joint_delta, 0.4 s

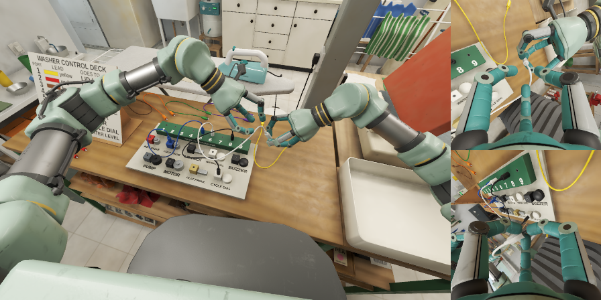R joints 63 42 -60 101 -103 81 -4, 502 -83 974, 0 71 -71, -87 -35 -36, 10, tips 0 -15 132, 9 5 131, -12 7 132. L joints 79 30 -70 100 -102 77 -46, 502 -26 1049, 0 -69 -72, 0 -72 69, 35, tips 0 25 147, 22 -12 147, -22 -13 147. Torso joints 379. Base. Camera 102 9 1407, 62 7 -78, 12 -99 0

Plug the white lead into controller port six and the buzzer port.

R500500500501499500501490t500505497i499499499m505493496 L555406440448452541547499i500500500m501501499 B500500500
